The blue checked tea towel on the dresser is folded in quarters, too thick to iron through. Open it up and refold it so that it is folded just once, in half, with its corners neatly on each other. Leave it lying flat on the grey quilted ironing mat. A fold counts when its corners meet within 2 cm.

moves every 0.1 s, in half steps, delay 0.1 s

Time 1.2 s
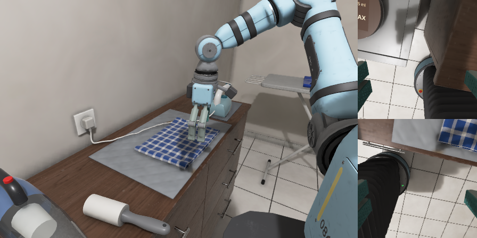C526 R518571381500600500531500595120e571486375 L420599268500600500532500595120e474561250

hold
R499498503501500502500
R494490519505502507500
R484476550510506515500
R478458588517512525500
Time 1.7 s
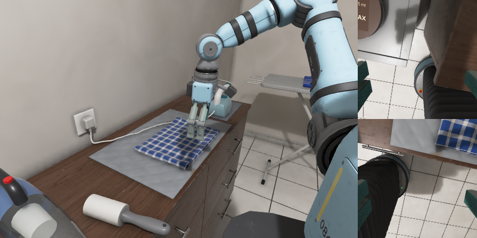C526 R517569384497600502532499595120e573487376 L420600268500600500532500595120e474561250

R478440622524520532500
R487426657532530539500
R503418687535544544500
R532420714536558548500
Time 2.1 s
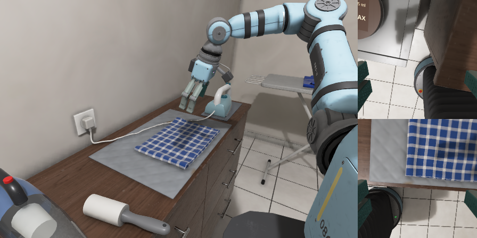C526 R513556411475595520548494587120e584495384 L420600268500600500532500595120e474561250

R566438725532572546500
R597472720524584542500
R621518706513596537500
R625570674500602532500
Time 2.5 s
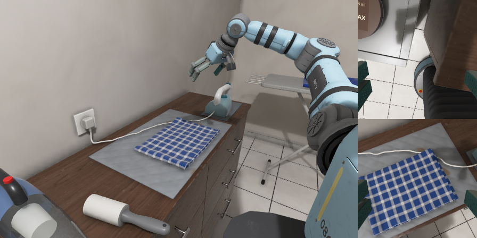C526 R529547455465579550585505552120e596518394 L420599268500600500532500595120e474561250

R614618633487604524500e452640529
R583650578477598513500e428624518
R549668532471590503500
R513658491471574493500
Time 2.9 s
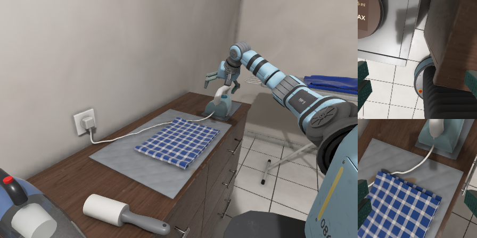C526 R550572479489583555596523484120e588546401 L420599268500600500532500595120e474561250

R485640461471562486500
R471608447476548483500
R463578443480534482500
R467552450485524486500
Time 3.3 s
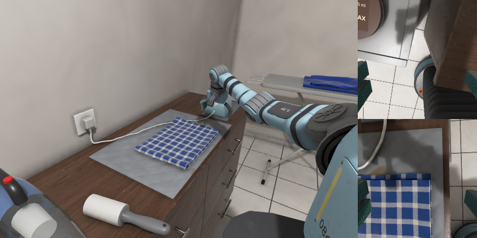C526 R547599472515592537583509445120e567559399 L420599268500600500532500595120e474561250

R475530464490514490500
R486514480495506493500
hold
R502500499
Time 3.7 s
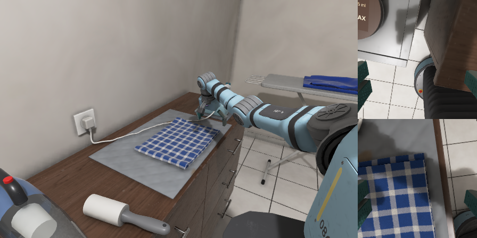C526 R542604466524593530578500437120e557562397 L420600268500600500532500595120e474561250

hold
hold
R505516504501502502460
R511534509504502502460
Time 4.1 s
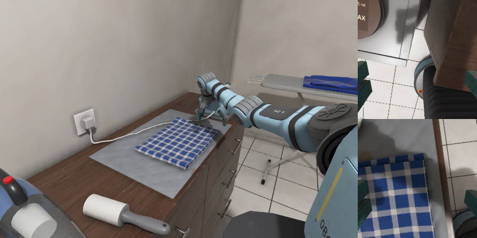C526 R543605466524593530578500437120e557562397 L420599268500600500532500595120e474561250

R516544513507502503460
R516544516507500503460
R514538513505500504460
R507528507505500504475
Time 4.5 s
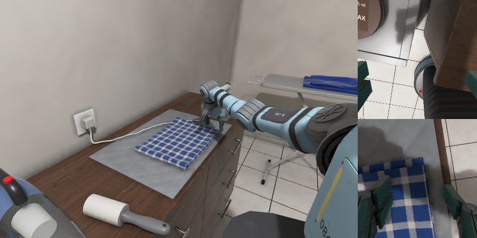C526 R546614469523592533577504436061e560565397 L420599268500600500532500595120e474561250

R504512502
hold
R500498500
R500500500
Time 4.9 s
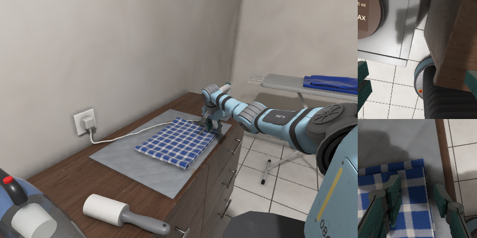C526 R546616469521591535577506437046e562567397 L420599268500600500532500595120e474561250

hold
hold
R500504500
R500508500
R500512500
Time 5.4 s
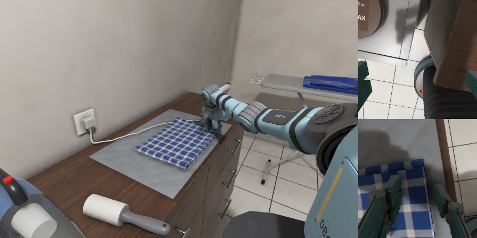C526 R546617470521591534577506436046e562567396 L420599268500600500532500595120e474561250

R500512500
R500512500
R500500500
hold
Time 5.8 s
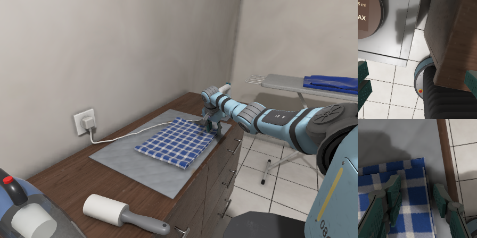C526 R546619470521591535577506436046e562567396 L420599268500600500532500595120e474561250

hold
R500500500
hold
hold
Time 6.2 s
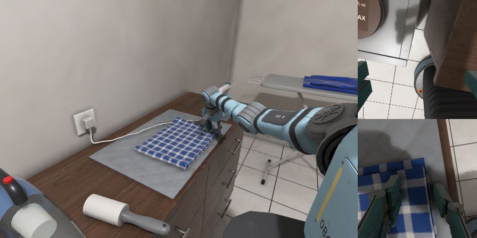C526 R546618470521591535577506437046e562567396 L420599268500600500532500595120e474561250

R502502499
R503502498
R507502495
R512502492
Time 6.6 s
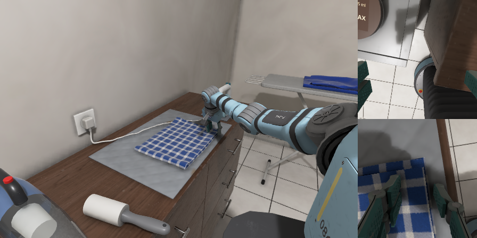C526 R547619469521591535577506437046e562568396 L420599268500600500532500595120e474561250

R516502491
R518502490
R516502491
R516502491
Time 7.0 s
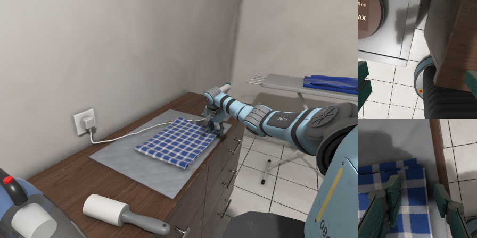C526 R549618468521591535577507437046e568570396 L420599268500600500532500595120e474561250

hold
R506502498
hold
hold
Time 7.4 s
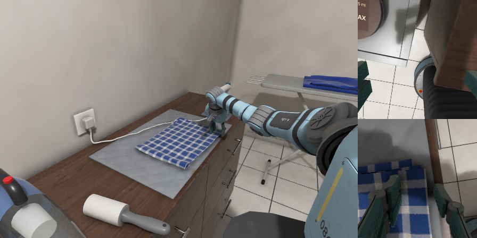C526 R551618467521591535577507437046e571570397 L420599268500600500532500595120e474561250

R504498502503498501500
R503494505505496504500
R503496508507494507500
R502500506507494507500
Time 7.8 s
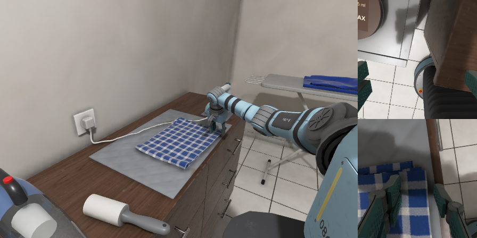C526 R551618468518591538578510438046e574570397 L420600268500600500532500595120e474561250

R499502503505496507500
R499500503503496505500
R498500501502498503500
hold
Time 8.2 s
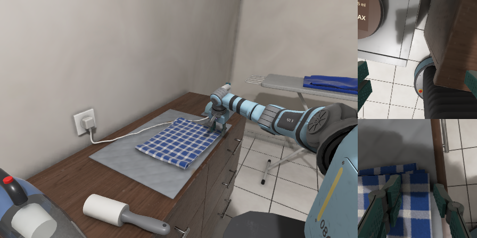C526 R551618468514590542580515441046e579569397 L420599268500600500532500595120e474561250

hold
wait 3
R503498501
hold
hold
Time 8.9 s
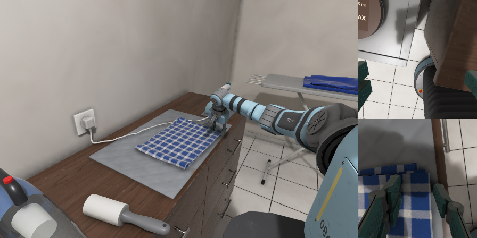C526 R551618469513590542579515441046e580568397 L420599268500600500532500595120e474561250

hold
R500502500
R499508498
R499512498
R502512499
